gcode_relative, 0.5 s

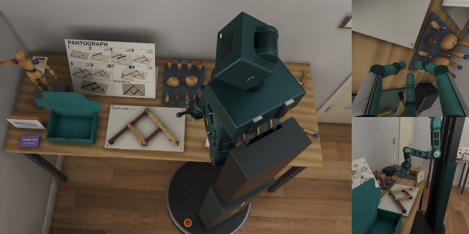R 316 -41 883, 44 -11 -89, 68 -61 41, 25, tips 0 -21 152, 18 10 152, -18 11 153. Base. Camera -245 355 2328, 36 -19 -92, -48 -88 0

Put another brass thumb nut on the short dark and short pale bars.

G91 G1 X-29.1 Y-74.7 Z17.1 A-9.4 B-2.6 C25.8 S25.1
